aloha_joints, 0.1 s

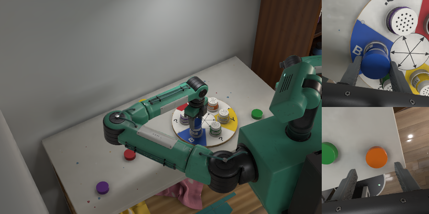R joints 95 64 -101 131 -92 83 -113, 433 -269 77, 0 1 -100, -1 -100 -1, 69. L joints 93 42 -97 120 90 -85 108, 480 148 84, 0 0 -100, 51 -86 0, 50. Torso joints 573. Base. Camera -598 686 1465, 65 -23 -73, -38 -92 -4
[1.626, 0.740, -1.690, 2.097, 1.567, -1.475, 1.886, 0.45, 1.664, 1.112, -1.759, 2.278, -1.611, 1.456, -1.971, 0.63, 0.573, 0.000, 0.000, 0.000]

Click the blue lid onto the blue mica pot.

[1.614, 0.738, -1.717, 2.094, 1.538, -1.448, 1.888, 0.35, 1.664, 1.112, -1.759, 2.278, -1.611, 1.457, -1.970, 0.63, 0.573, 0.000, 0.000, 0.000]
